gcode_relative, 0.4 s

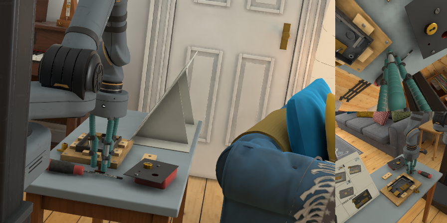R 475 -129 24, -1 0 -100, -1 -100 0, 27. Camera -883 -416 529, 97 9 -24, 13 -98 12

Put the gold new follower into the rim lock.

G91 G1 X0.7 Y1.8 Z21.7
